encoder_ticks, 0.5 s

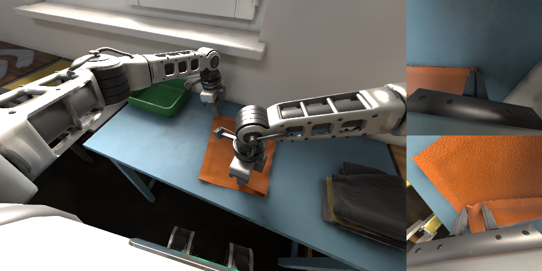R joints 89 18 -111 111 -96 77 19, 327 -48 802, -3 -12 -99, 97 -25 0, 33. L joints 78 15 -90 52 93 -75 -63, 566 79 805, -3 -20 -98, 99 -15 0, 2. Torso joints 366. Base. Head 14 52. Camera 113 19 1233, 60 15 -78, 25 -97 0
3065,2249,781,3316,950,2922,2268,33,2934,2217,1027,2642,3105,1194,1330,2,366,0,0,2048,2209,2634

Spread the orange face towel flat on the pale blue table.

3065,2251,782,3309,953,2922,2257,23,2934,2217,1027,2642,3105,1194,1330,3,366,0,0,2048,2209,2634
